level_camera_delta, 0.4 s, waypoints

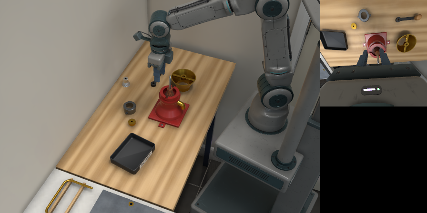R 1 993 1094, -1 100 0, 38 0 92, 35. Camera 1194, 0 73 69, 100 0 0

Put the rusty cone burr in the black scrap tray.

R540490500501500499500
